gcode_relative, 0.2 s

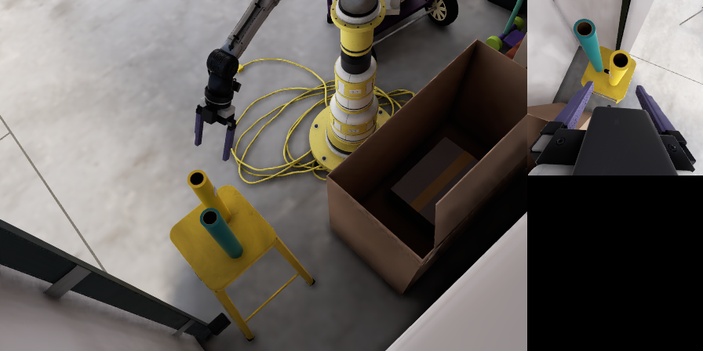R 583 -379 1008, 46 -27 -85, -47 -88 2, 80. Camera 1132 -38 2036, -41 -17 -90, -8 99 -15

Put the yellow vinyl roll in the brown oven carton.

G91 G1 X20.6 Y-13.9 Z-9.9 A-0.9 B-3.4 C-2.8 S80.0
